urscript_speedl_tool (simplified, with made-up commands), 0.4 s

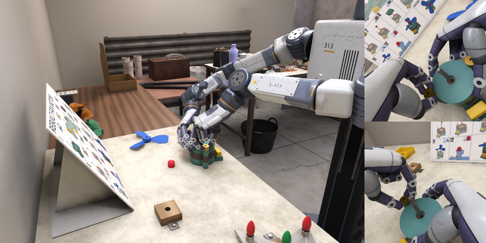R 53 399 777, 49 60 -63, -79 -1 -62, 78, tips 15 -2 125, 23 90 126, 6 91 125, -11 43 56, -22 42 51. L 67 380 724, 0 100 -1, 100 0 8, 12, tips 20 -32 124, 26 -59 125, 6 -59 124, -10 -43 56, -22 -41 51. Base. Camera 462, -1 38 92, 100 2 0

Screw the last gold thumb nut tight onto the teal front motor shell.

right: speedl(in_tool([0.000, 0.000, 0.000, 0.00, 0.00, 0.00]), a=5)
right: rq_move(14)
right: set_thumb([0.000, -0.056, -0.004])
right: set_index([0.002, 0.039, -0.001])
right: set_middle([-0.001, 0.043, 0.000])
right: set_ring([0.000, -0.002, 0.003])
right: set_little([0.000, 0.000, 0.000])
left: speedl(in_tool([0.000, 0.000, 0.000, 0.00, 0.00, 0.00]), a=5)
left: rq_move(191)
left: set_thumb([0.011, 0.064, 0.018])
left: set_index([0.008, -0.044, 0.009])
left: set_middle([-0.001, -0.037, 0.009])
left: set_ring([0.000, 0.003, 0.003])
left: set_little([0.000, 0.001, 0.002])
set_base([0.000, 0.000, 0.000])
